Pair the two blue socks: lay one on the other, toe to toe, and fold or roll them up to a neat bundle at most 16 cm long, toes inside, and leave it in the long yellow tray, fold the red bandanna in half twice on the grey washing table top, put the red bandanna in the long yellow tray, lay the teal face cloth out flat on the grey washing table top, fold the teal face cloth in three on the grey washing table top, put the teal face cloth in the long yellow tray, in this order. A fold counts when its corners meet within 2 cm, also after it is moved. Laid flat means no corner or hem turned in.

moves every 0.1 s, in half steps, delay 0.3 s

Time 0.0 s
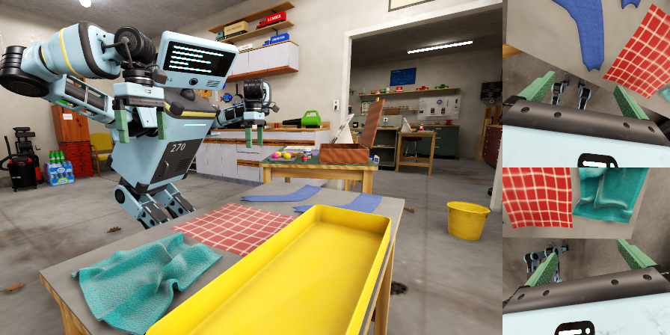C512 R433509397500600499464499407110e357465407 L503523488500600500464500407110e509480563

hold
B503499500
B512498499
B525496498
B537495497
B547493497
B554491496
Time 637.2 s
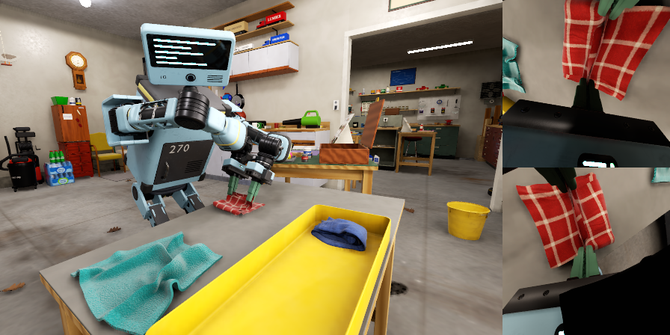C512 R479568471482585451434452442002e454490437 L497570452464588468561548563003e535531544

R516508514512498488500 L518510515512500488500
R510506512509498491500 L510506512509500491500
R507504509507500495500 L507504507505500495500
hold
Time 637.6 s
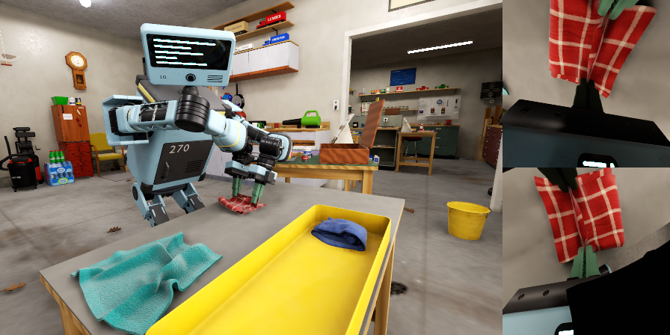C512 R482571475488589457432461438002e454492437 L501572456471592474564539566003e536529544

R502502502 L502500502500500498500
hold
R500500500
hold
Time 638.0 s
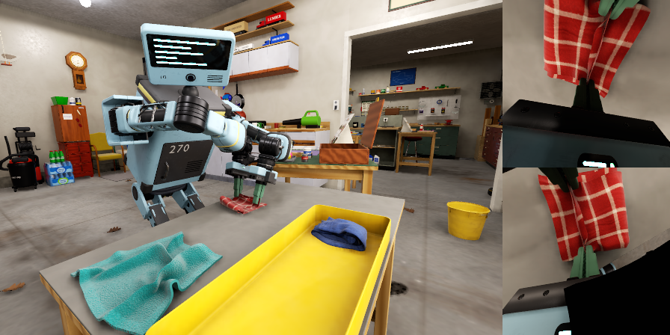C512 R484572477493592462431467436002e453493435 L502573458475594478566533567003e536528543

hold
R502500500503498496500 L502502498505500497500
R506500503507498491500 L502502498507500493500
R509498505514498486500 L503500496510500489500
R511498506516498484500 L505500497514500488500
R509498505516498486500 L505502497512500488500
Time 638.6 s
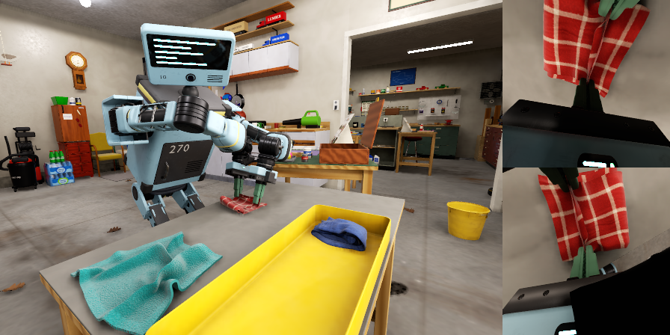C512 R484572477494592462431469435002e453493435 L503574458476595480567531568003e536528543

R507498505512498490500e487496480 L505502497507500491500
Re497494495 L502500498505500495500
R500500502
hold
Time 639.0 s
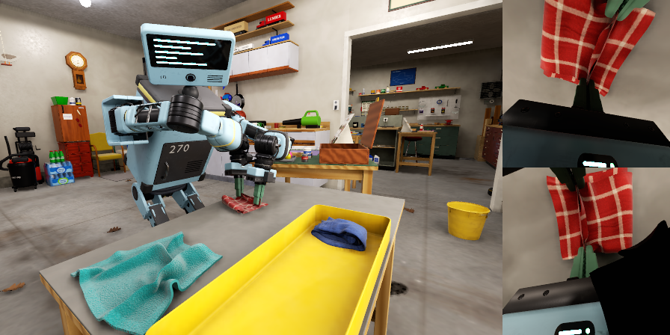C512 R487571478504596472429483432002e450493429 L503574457484598488569520570003e535525537

L500500498498500500500
hold
R500500502502500500510 L502500500500500500510
R500500502502500498504 L502500500502500498504
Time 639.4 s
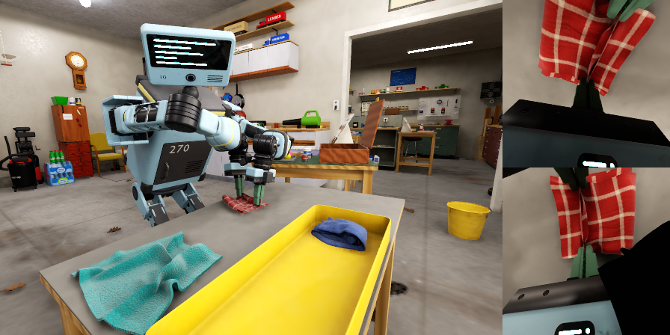C512 R487571478507596474429486431002e449492429 L503574457486599490569517570003e535525535

R502500502505500497507 L502500500503500496505
R504500503507500495497 L504502503507500493500
R503502505509498491510 L505502505512500490510
R505502505512498488500 L505500505514500486500
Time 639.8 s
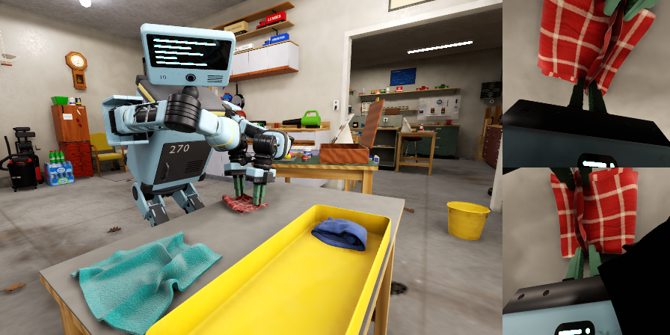C512 R487571478507597475429488431004e449492428 L504574457487599491569516570004e535524535

R506502503512498488518 L505500507514500486507
R505500505512498490500 L505500507512500486500
R505500505510498489503 L505502505512500488503
R504500503507498491500 L503500505509500491500
